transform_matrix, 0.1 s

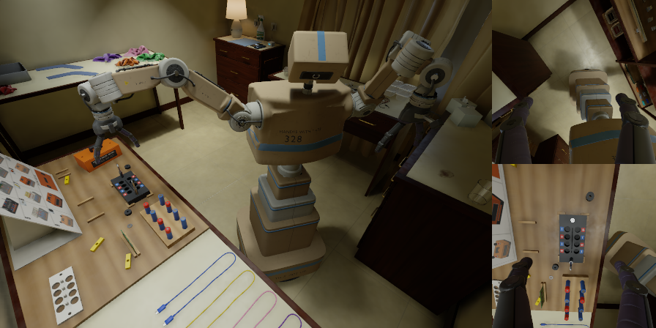R 50 -751 1007, 0 0 -100, -51 86 0, 126, tips 0 -74 146, 0 74 147. L 371 173 1113, 0 0 -100, 0 -100 0, 126, tips 0 75 146, 0 -74 147. Base. Camera 867 -479 1556, -74 21 -64, 25 97 2
right matrix: -0.859 -0.512 0.000 0.050 -0.512 0.859 -0.002 -0.751 0.001 -0.002 -1.000 1.007; gripper: 0.126; thumb: 0.000 -0.074 0.146; index: 0.000 0.074 0.147
left matrix: 1.000 0.000 -0.002 0.371 0.000 -1.000 0.001 0.173 -0.002 -0.001 -1.000 1.113; gripper: 0.126; thumb: 0.000 0.075 0.146; index: 0.000 -0.074 0.147
base: 0.000 0.000 0.000

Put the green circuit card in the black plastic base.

right matrix: -0.859 -0.511 0.000 0.052 -0.511 0.859 -0.003 -0.751 0.001 -0.002 -1.000 1.008; thumb: 0.000 -0.070 0.146; index: 0.000 0.069 0.147
left matrix: 1.000 0.000 -0.001 0.371 0.000 -1.000 0.000 0.173 -0.001 0.000 -1.000 1.113
base: 0.000 0.000 -0.001
